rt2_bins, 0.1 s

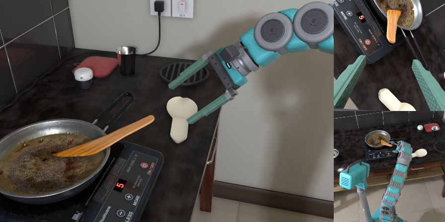R 492 216 961, 40 65 -65, 85 1 53, 80. Camera -78 581 1366, 73 -42 -54, -50 -87 -1

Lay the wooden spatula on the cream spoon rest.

0 131 133 130 139 159 116 0
